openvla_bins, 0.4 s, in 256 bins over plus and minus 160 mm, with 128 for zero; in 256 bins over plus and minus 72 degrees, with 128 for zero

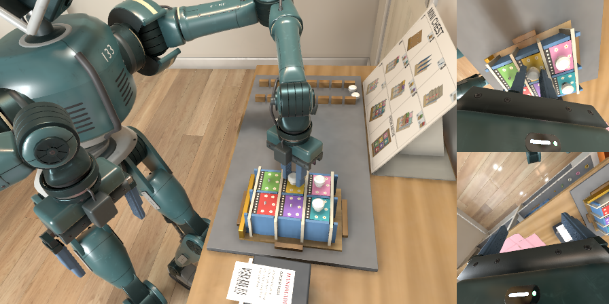R -183 132 551, 11 73 68, 60 -60 54, 110. L 145 55 802, 12 73 68, 68 44 -59, 27. Base. Camera 706, -11 -73 -68

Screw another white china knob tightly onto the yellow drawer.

128 128 128 128 128 128 255 128 128 128 128 127 127 38 128 128 128
